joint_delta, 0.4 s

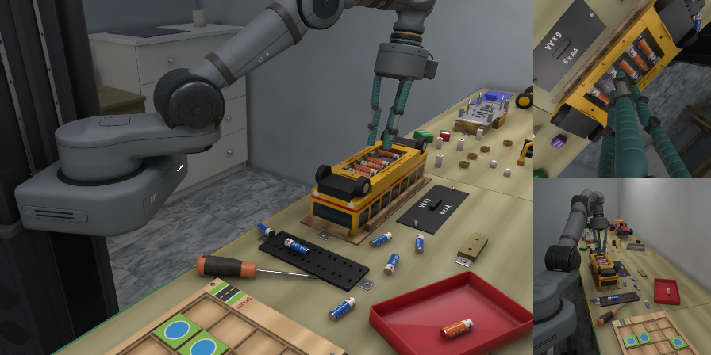R joints -24 -10 50 48 -46 118 24, 558 266 134, -14 -23 -96, -48 -84 26, 28. Torso joints 660. Base. Camera 467 -644 461, -16 89 -42, 98 17 0

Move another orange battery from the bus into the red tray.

R517481490559540428547500
